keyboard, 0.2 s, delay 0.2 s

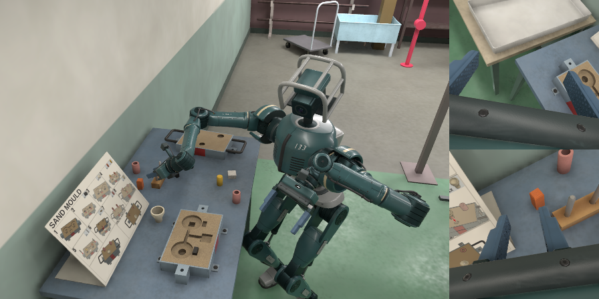R -301 922 1190, -73 57 37, 46 1 89, 38. L 162 741 742, -61 57 -54, -66 0 75, 110. Base. Camera 1067, 0 56 83, 100 -1 0

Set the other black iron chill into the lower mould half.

R> a8 r3 w15 i1 e5
